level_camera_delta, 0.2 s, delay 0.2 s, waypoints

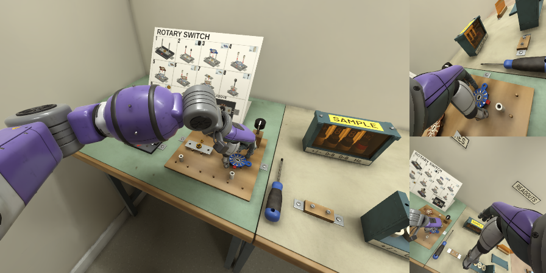R 189 -30 171, 0 100 0, 42 0 91, 96, tips 15 -12 123, 21 106 124, 4 106 125, -13 107 122. L 94 379 324, 2 100 1, -89 2 -45, 38, tips 15 -10 125, 15 -83 125, 6 -44 74, -10 -40 66. Base. Head 25 42. Camera 394, 0 67 74, 100 0 0

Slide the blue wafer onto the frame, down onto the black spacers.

R499499500500500500500 L500498500500500500490t500493500i500506500m500500500r500500500 B499500500
